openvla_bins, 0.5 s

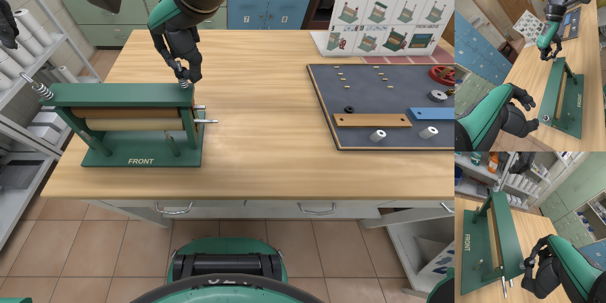R -81 -144 316, 3 46 89, -71 -61 34, 9, tips 18 30 106, 18 63 108, 6 45 63, -10 43 56, -22 42 51. L -338 -156 237, 3 54 84, -72 60 -36, 23, tips 15 -28 125, 23 -66 126, 6 -65 125, -10 -41 66, -22 -39 60. Base. Head 0 46. Camera 380, 0 -50 -86

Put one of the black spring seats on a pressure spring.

128 128 128 128 128 128 31 128 123 130 127 136 131 128 128 128 128 128 128 128 128 128 128 128 128 128 128 128 59 128 128 128 128 128 128 128 128 128 128 128 128 128 128 128 128 128 128 128 128
